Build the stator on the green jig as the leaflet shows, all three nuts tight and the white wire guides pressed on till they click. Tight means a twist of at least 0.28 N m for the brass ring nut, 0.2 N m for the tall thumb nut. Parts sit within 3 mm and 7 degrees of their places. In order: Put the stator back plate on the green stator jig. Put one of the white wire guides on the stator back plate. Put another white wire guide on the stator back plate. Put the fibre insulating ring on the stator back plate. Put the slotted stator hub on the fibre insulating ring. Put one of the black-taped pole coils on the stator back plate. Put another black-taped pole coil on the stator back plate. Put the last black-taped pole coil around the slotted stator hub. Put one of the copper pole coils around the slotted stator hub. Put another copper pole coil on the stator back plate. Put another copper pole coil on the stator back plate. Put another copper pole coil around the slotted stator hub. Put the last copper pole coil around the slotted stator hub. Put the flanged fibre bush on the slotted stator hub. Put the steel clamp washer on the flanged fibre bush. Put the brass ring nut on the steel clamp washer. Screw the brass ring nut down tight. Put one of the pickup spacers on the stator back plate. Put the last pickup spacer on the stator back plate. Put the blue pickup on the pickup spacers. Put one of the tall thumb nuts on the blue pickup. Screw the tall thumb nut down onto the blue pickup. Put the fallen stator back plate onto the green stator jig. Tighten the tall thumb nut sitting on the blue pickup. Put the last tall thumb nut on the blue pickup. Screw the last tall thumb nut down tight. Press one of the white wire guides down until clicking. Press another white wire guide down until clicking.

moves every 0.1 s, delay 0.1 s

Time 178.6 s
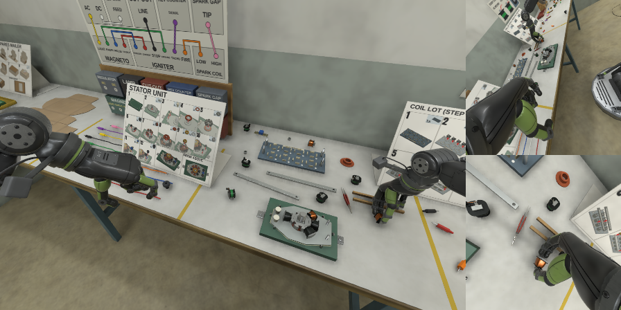C541 R615638338484587453527550582031t515524624i524570625m506570625r490540566l478539560e624561267 L446592320500600500403500474038t515489614i515417615m506457574r490460566l479461560e378579268 E506541

Ri500495500m500495500
Rt499499500i500495500m500499500
Ri500495500m500501500
Rt500505499i500499499m500498499
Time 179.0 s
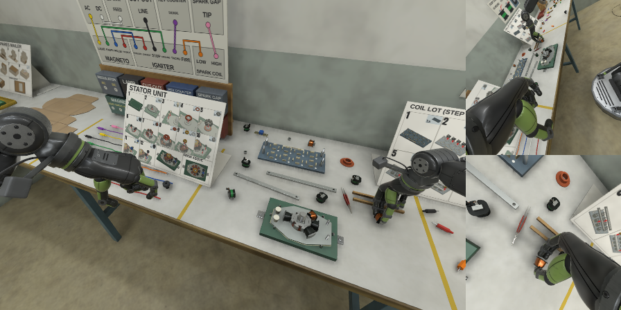C541 R615638338484587453527550582026t515524625i524564626m506566625r490540566l478539560e624561267 L446592320500600500403500474038t515489614i515417615m506457574r490460566l479461560e378579268 E506541

Rt501510498i500499499m500496499r500500499l501500498
Rt502514497i499497499m500494498r500500497
Rl501500497
Ri499495499r500500497
